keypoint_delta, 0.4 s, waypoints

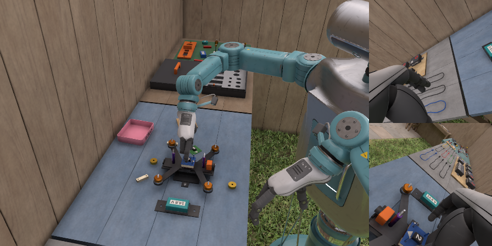R 19 647 795, 3 100 -2, -21 -1 -98, 32, tips 15 14 124, 15 80 126, 6 44 74. L 207 517 444, 0 100 0, 97 0 25, 96, tips 15 12 123, 21 -106 124, 4 -106 125. Base. Camera 744, 0 55 83, 100 -1 0

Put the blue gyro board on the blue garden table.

R500507499496499485504500520t500509500i500489500m500500500 L500500500
